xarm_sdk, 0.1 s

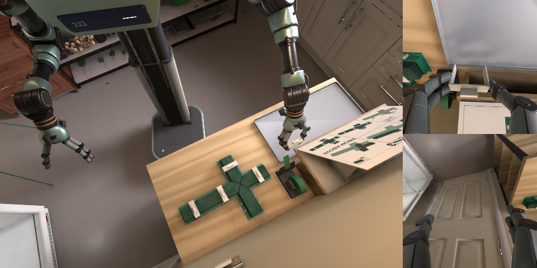R 408 -272 246, 60 1 -80, -12 99 -8, 126, tips 0 -75 146, 12 74 147, -12 74 147. L 380 589 99, 46 17 -87, -35 94 0, 60, tips 0 38 145, 12 -40 146, -12 -40 146. Base. Camera 634 241 943, -37 -4 -93, 9 99 -7
right.set_servo_cartesian([407.7, -272.1, 246.1, -174.2, 36.5, -169.7])
right.set_gripper_position(850)
right.move_thumb(0.0, -74.9, 145.6)
right.move_index(11.5, 73.7, 146.7)
right.move_middle(-11.5, 73.7, 146.7)
left.set_servo_cartesian([380.2, 589.5, 99.3, 179.9, 29.1, -159.6])
left.set_gripper_position(407)
left.move_thumb(0.0, 37.9, 144.9)
left.move_index(11.5, -39.6, 146.4)
left.move_middle(-11.5, -39.6, 146.4)
base.move(0.0, 0.0, 0.0)

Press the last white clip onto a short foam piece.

right.set_servo_cartesian([408.0, -272.2, 246.0, -174.2, 36.5, -169.8])
right.move_middle(-11.5, 73.6, 146.8)
left.set_servo_cartesian([374.9, 548.8, 115.9, 179.9, 29.1, -159.1])
left.set_gripper_position(307)
left.move_thumb(0.0, 4.7, 134.2)
left.move_index(11.5, -11.6, 140.5)
left.move_middle(-11.5, -11.6, 140.5)
base.move(0.0, 0.1, 0.0)
